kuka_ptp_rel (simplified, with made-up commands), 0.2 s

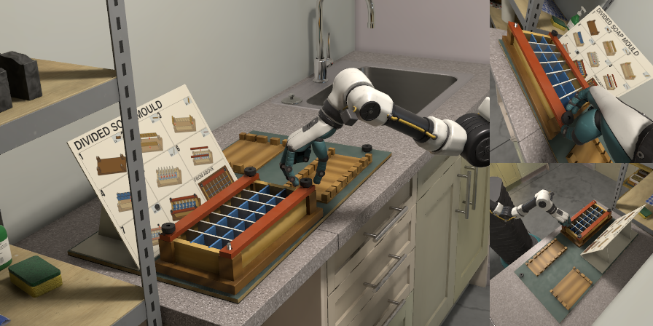R joints 30 9 91 -5 -86 18, 572 -323 113, 0 -1 -100, 93 -37 0, 31, tips 16 24 124, 24 70 125, 7 70 125, -10 41 65, -21 40 59. Torso joints 451. Base. Camera 1198 1099 815, -30 -87 -39, -94 35 -6

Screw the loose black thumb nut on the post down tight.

PTP_REL {A1 0.33, A2 6.82, A3 0.25, A4 20.19, A5 0.50, A6 -19.08}
GRIP(30.3)
SET_little({little_x -0.2, little_y -1.1, little_z 0.6})
